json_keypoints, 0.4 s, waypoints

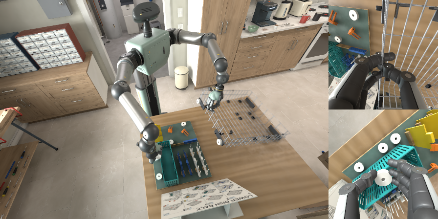R 558 -532 163, -11 18 -98, -34 92 21, 22, tips 0 -21 144, 23 18 146, 0 19 146, -23 22 147. L 655 -43 208, 2 -32 -95, 59 77 -24, 0, tips 0 -4 140, 23 13 136, 0 -12 148, -23 3 144. Base. Camera 914 -732 1014, -49 45 -75, 75 66 -10
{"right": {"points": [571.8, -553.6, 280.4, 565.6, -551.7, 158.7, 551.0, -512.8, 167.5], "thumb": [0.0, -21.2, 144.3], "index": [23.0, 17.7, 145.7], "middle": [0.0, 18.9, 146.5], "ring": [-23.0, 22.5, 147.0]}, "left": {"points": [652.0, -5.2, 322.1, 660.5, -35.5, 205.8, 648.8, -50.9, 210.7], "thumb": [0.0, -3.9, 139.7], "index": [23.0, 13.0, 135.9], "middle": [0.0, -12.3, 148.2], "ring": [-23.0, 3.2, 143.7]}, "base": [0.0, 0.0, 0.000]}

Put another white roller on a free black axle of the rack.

{"right": {"points": [575.0, -491.0, 266.6, 550.0, -446.3, 157.2, 553.8, -422.3, 169.5], "thumb": [0.0, -14.3, 142.4], "index": [23.0, 16.7, 145.7], "middle": [0.0, 17.6, 145.8], "ring": [-23.0, 14.2, 144.6]}, "left": {"points": [652.1, -5.4, 325.3, 660.4, -35.1, 208.9, 648.6, -50.6, 213.7], "thumb": [0.0, -27.7, 119.8], "index": [23.0, 18.0, 133.1], "middle": [0.0, 16.7, 134.0], "ring": [-23.0, 8.2, 141.6]}, "base": [0.1, 0.0, -0.001]}
